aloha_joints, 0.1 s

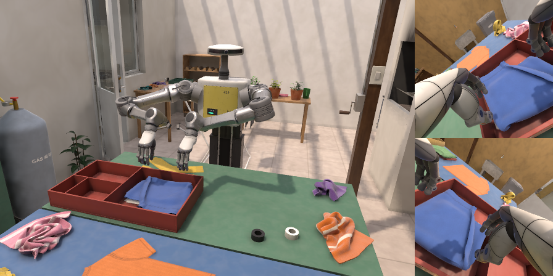R joints 48 67 -59 130 37 -77 76, 596 -247 973, 0 0 -100, 100 0 0, 42, tips 14 22 134, 25 79 135, 7 80 135, -11 80 131. L joints 89 30 -95 115 46 -81 113, 594 -57 973, 0 0 -100, -100 -1 0, 41, tips 14 -22 134, 25 -79 135, 7 -79 135, -11 -80 132. Torso joints 749. Base. Camera 1819 425 1595, -90 -27 -34, -29 96 2
[1.551, 0.532, -1.657, 2.012, 0.810, -1.415, 1.976, 0.40, 0.014, -0.022, 0.134, 0.025, -0.079, 0.135, 0.007, -0.079, 0.135, -0.011, -0.080, 0.132, 0.836, 1.165, -1.030, 2.271, 0.652, -1.336, 1.328, 0.40, 0.014, 0.022, 0.134, 0.025, 0.079, 0.135, 0.007, 0.080, 0.135, -0.011, 0.080, 0.131, 0.749, 0.000, 0.000, 0.000]

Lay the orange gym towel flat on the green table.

[1.546, 0.543, -1.658, 2.014, 0.806, -1.407, 1.972, 0.40, 0.014, -0.022, 0.134, 0.025, -0.079, 0.135, 0.007, -0.079, 0.135, -0.011, -0.079, 0.132, 0.845, 1.153, -1.035, 2.266, 0.653, -1.348, 1.329, 0.40, 0.014, 0.021, 0.134, 0.025, 0.080, 0.135, 0.007, 0.080, 0.135, -0.011, 0.080, 0.131, 0.749, 0.004, 0.010, 0.018]
